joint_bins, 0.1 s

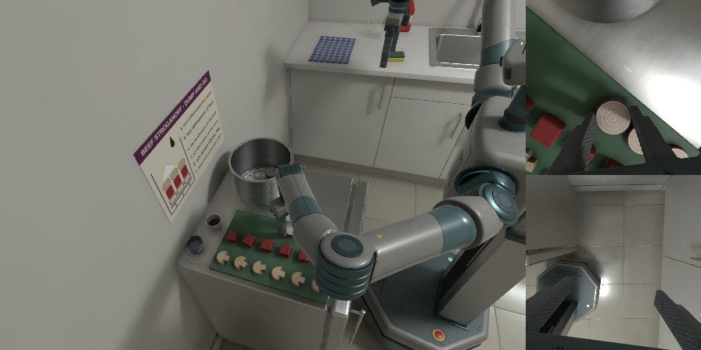R joints -15 131 39 109 -47 93 -140, 450 -354 343, 0 0 -100, 0 -100 0, 128. L joints 115 55 -122 113 -81 74 20, 546 338 37, 0 0 -100, -54 -84 0, 53. Torso joints 620. Base. Camera 283 869 939, 38 -57 -73, -88 -47 -9

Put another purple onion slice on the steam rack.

128 128 128 128 128 128 128 255 133 125 131 124 136 136 119 102 128 128 128 128
